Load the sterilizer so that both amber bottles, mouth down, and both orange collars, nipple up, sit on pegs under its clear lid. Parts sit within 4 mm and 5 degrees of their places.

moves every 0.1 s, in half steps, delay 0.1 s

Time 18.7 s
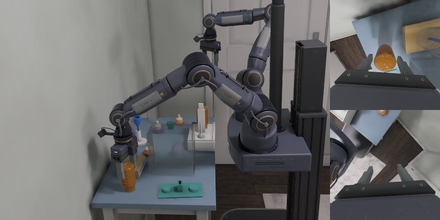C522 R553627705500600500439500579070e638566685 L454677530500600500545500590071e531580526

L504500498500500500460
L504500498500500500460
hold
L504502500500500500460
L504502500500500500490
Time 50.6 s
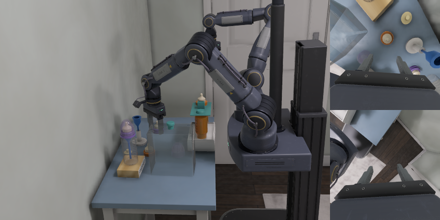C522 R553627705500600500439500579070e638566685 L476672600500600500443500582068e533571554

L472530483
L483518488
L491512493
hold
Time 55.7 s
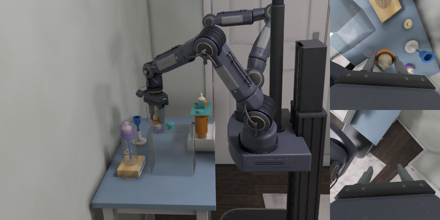C522 R553627705500600500439500579070e638566685 L487654598499600500432500573052e548561548

L593460512500490500500
L595462512500488498500
L597464513500488498500
L597466513500488500500
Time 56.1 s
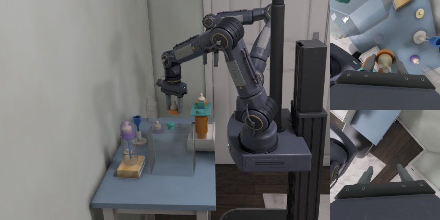C522 R553627705500600500439500579070e638566685 L507645601499600500426499567052e561556543

L593474514500490500500
L585484513500490498500
L571498510500492498500
L558508506500494498500
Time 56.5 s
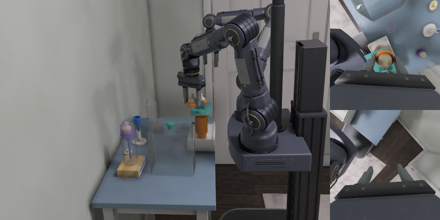C522 R553627705500600500439500579070e638566685 L524641604499600500421499561052e570554539

L538516504500496500500
L520518504
L510514501
L506510501
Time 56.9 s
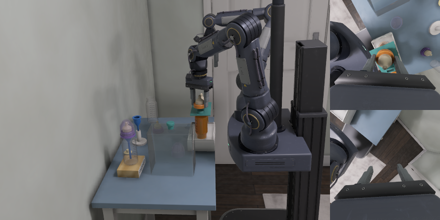C522 R553627705500600500439500579070e638566685 L529645604499600500420500560052e571554539

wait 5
L506500501
hold
hold
hold
L506508501
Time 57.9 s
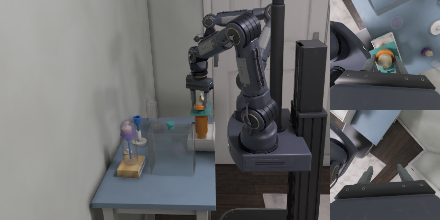C522 R553627705500600500439500579070e638566685 L529645605499600500420499560052e570554540

L506516501
L504522500
L504522500
L504518500
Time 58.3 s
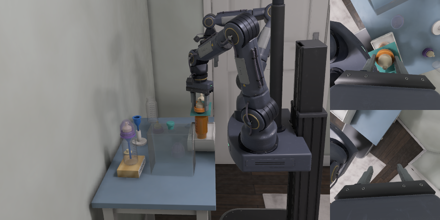C522 R553627705500600500439500579070e638566685 L529649605499600500420500560052e569554541

L504514500
hold
hold
hold
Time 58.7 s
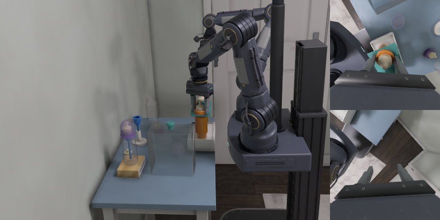C522 R553627705500600500439500579070e638566685 L529651605499600500420500560052e568554542

L506502501
L506502501500500500516
hold
hold
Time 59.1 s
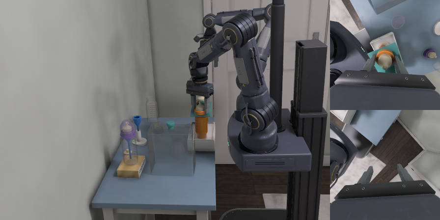C522 R553627705500600500439500579070e638566685 L529651605499600500420500560057e568554542

hold
hold
hold
hold
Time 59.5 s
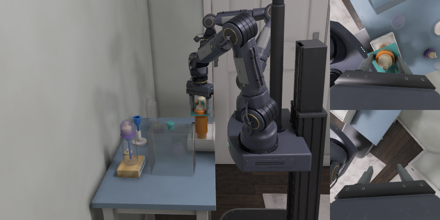C522 R553627705500600500439500579070e638566685 L529651605500600500420500560068e568554542

hold
hold
L504486500
L502470498
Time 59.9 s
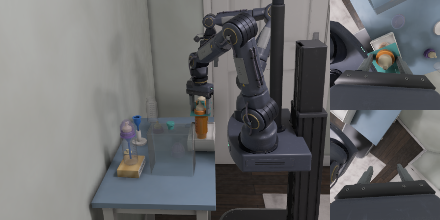C522 R553628705500600500439500579070e638566685 L529650605499600500420500560068e569554542

L495448487500502500500
L485436472500506500500
L465448448500508500500
L448472426500508500500
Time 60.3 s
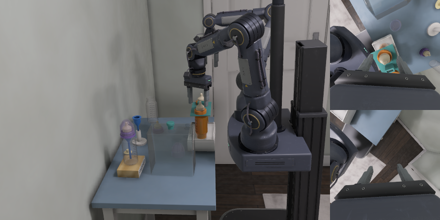C522 R553627705500600500439500579070e638566685 L525639598499600500422499563068e574554535

L441490415500508498500
L437496413500510500500
L439500413500510500500
L441502417500510500500
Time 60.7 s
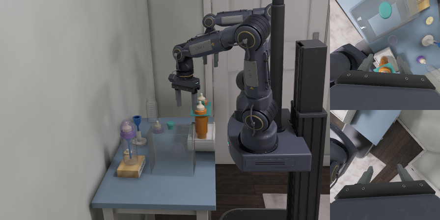C522 R553627705500600500439500579070e638566685 L510637580500600501426500568068e576555530

L446504424498510502500
L451504430498508502500
L464502446500506500500
L474502459500504500500
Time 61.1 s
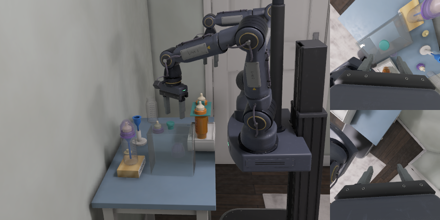C522 R553627705500600500439500579070e638566685 L499638565501600501431500572068e574556530

L485500474
L492500485
L499500494
hold
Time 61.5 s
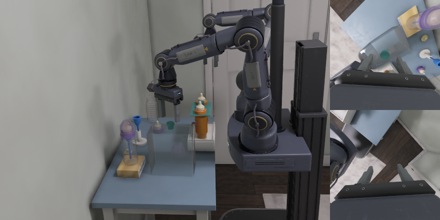C522 R553627705500600500439500579070e638566685 L496638561500600500431500573068e573556530

hold
L504506498500500502479
L502516496
L502528496
L502536496500502500500
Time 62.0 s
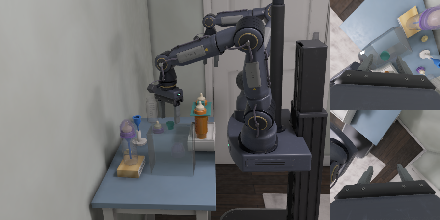C522 R553627705500600500439500579070e638566685 L496641561499600500431499573054e572556530

L502530496
L504520498
L504508500
L504502500
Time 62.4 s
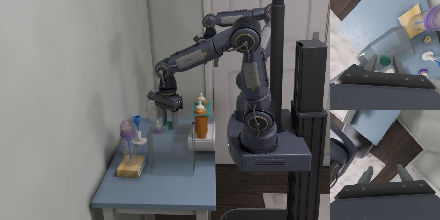C522 R553627705500600500439500579070e638566685 L496647560500600500432500573047e570556531

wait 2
L504500498500500500460
L504500498500500500460
L504500498500500500460
hold
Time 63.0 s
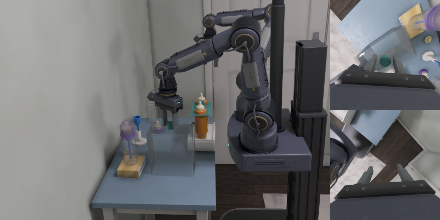C522 R553627705500600500439500579070e638566685 L496647560500600500432500573039e570556531

L504498500500500500461
hold
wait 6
L502498498
hold
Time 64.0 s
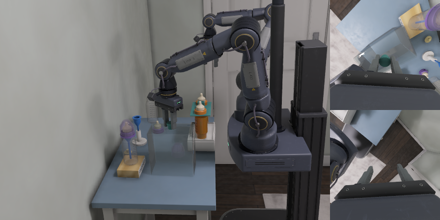C522 R553627705500600500439500579070e638566685 L496647560500600500432500573031e570556531

hold
hold
L504484498
L504470498
L506450501500508500500
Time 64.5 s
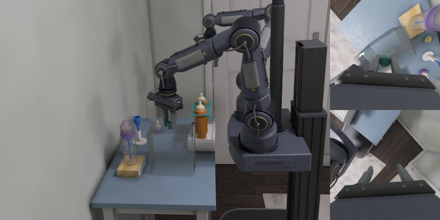C522 R553627705500600500439500579070e638566685 L496645560500600500432500573031e571556530

L508432503500518500500
L507424507500526502500
L509422509500532502500
L513422513500536500500
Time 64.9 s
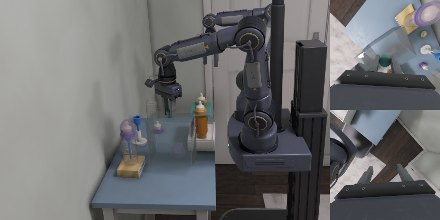C522 R553627705500600500439500579070e638566685 L496630561500600500444500583031e576556529

L514424516500536500500
L518424522500536500500
L519428526502534500500
L523432531502534500500
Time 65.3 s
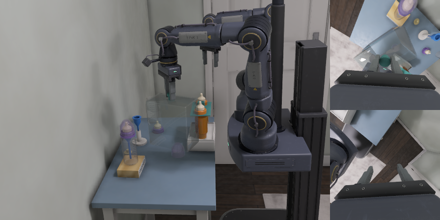C522 R553627705500600500439500579070e638566685 L499614565500600500469500595031e578555529

L526434537500536500500
L531440544500536500500
L533446548500536500500
L537450550500536500500
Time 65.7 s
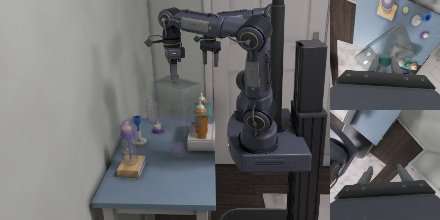C522 R553627705500600500439500579070e638566685 L504600574500600500496500600031e577555530

L538456554500536500500
L538464556502534500500
L540464561502536500500
L542466561500536500500
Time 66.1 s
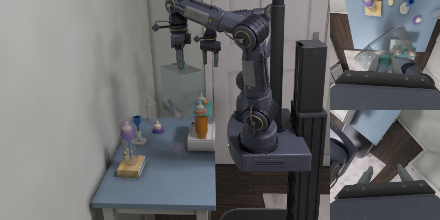C522 R553627705500600500439500579070e638566685 L512591586500600500523500597031e574555533

L542472561500534500500
L543476563502534500500
L545480565502536500500
L545492565500536500500
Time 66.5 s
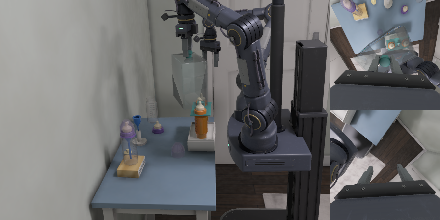C522 R553627705500600500439500579070e638566685 L520584600500600500548500588031e570554539

L543504563500534500500
L538512556500532500500
L533516546500526500500
L525512531500514500500
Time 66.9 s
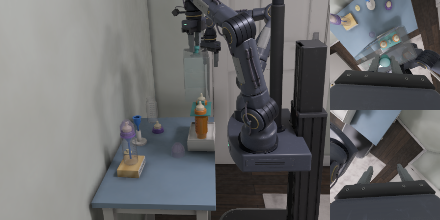C522 R553628705500600500439500579070e638566685 L528586613500600500569500573031e567554545

L518508520500508500500
L513504511
L509502507
hold
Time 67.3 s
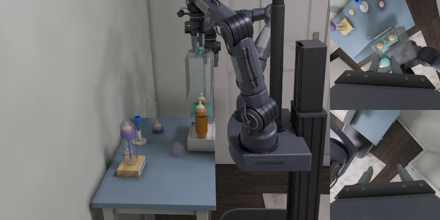C522 R553628705500600500439500579070e638566685 L531587617500600499572501569031e566554547

hold
L504500498
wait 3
L506502499
hold
hold
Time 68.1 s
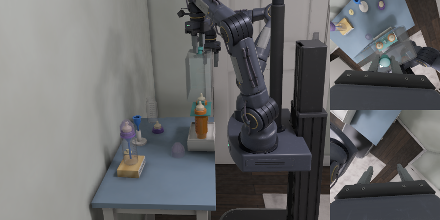C522 R553628705500600500439500579070e638566685 L531588617500600500572501569031e567554547

hold
L504512498500500498500
L506528499
L506546499500500498500
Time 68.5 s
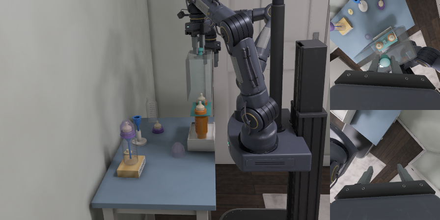C522 R553628705500600500439500579070e638566685 L531591617501600500572500569031e567554546

L504558498
L504566498
L504570498
L506572499
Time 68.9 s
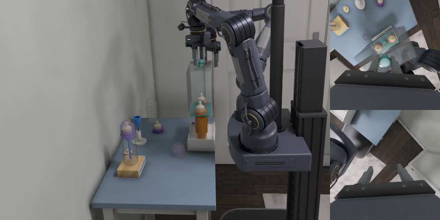C522 R553627705500600500439500579070e638566685 L531605617501600500572499569031e567554544

L506576497502500502500
L509576495
L511572495502500502500
L508558497504500504500
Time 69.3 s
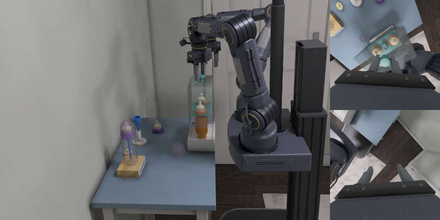C522 R553627705500600500439500579070e638566685 L532622617499600501572500569031e568554542

L506544499
L506530501
L504520500
L504510498
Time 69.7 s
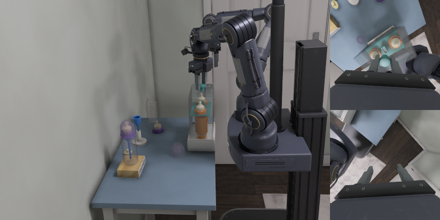C522 R553628705500600500439500579070e638566685 L532630617498600502572500569031e567554542

hold
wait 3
L506498503
hold
hold
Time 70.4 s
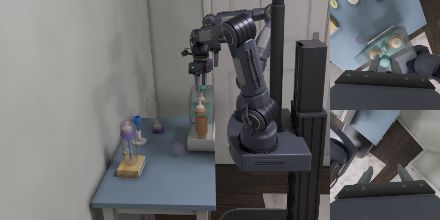C522 R553627705500600500439500579070e638566685 L532630617498600502572500569031e567554542

L504498500
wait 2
L504502498
L502504498
L502506500
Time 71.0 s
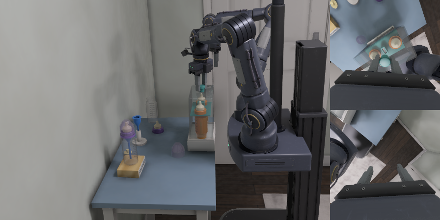C522 R553628705500600500439500579070e638566685 L532630617498600502572500569031e567554542

L504506500
L506504497
L509500493
L511500493
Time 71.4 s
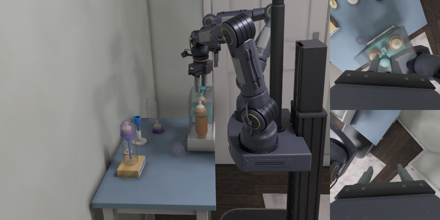C522 R553628705500600500439500579070e638566685 L532631616498600502572500569031e567554542

L509500495
L506502499
L502504502
L500506504498500498500e451510529
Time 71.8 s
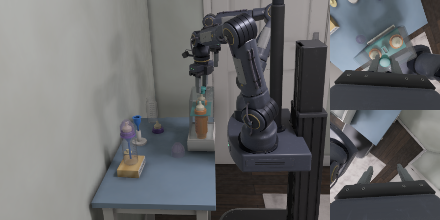C522 R553627705500600500439500579070e638566685 L532632616498600502572500569031e568554542

L499506506498500498500
L497506508498500498500
L499506508498502498500
L500504504498500498500
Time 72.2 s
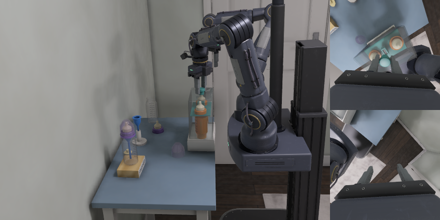C522 R553628705500600500439500579070e638566685 L531633617500600501572500569031e564555544

L502502502
hold
hold
hold
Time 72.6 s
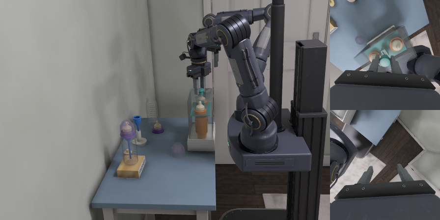C522 R553628705500600500439500579070e638566685 L531634618500600500572500569031e563555545

L504502498500500500516
hold
hold
hold
hold
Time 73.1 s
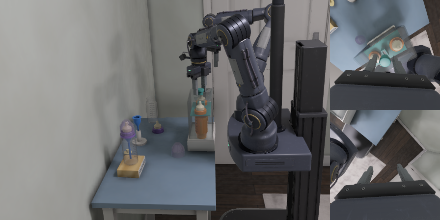C522 R553628705500600500439500579070e638566685 L531634617501600500572500569047e563555545

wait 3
L506488501500502500533
L506472501
L506448497
L513432489
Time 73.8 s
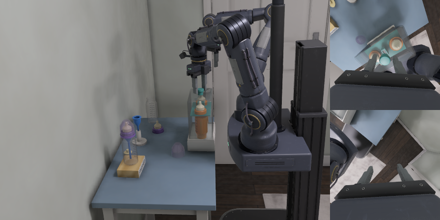C522 R553628705500600500439500579070e638566685 L531630617501600499573500569047e565555544

L534436467
L552450447
L561464438
L559478442
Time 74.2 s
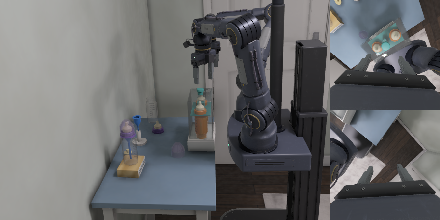C522 R553628705500600500439500579070e638566685 L538617609500600500573500569080e576554533

L545488457
L529494473
L515498490
hold
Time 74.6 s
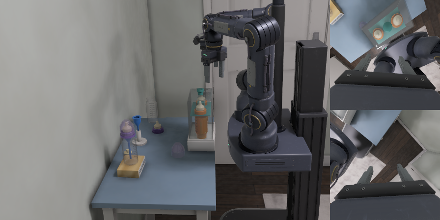C522 R553627705500600500439500579070e638566685 L546614601500600500573500569080e583556527

hold
hold
hold
hold
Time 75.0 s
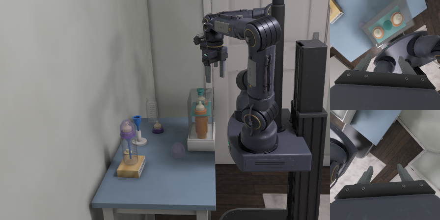C522 R553627705500600500439500579070e638566685 L546614601501600500573500569080e583555527

hold
hold
hold
hold
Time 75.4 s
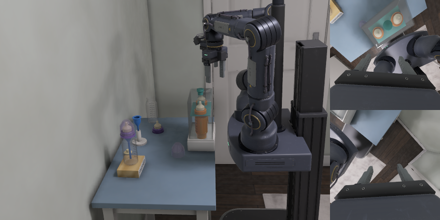C522 R553627705500600500439500579070e638566685 L546614601500600500573500569080e583555527

done
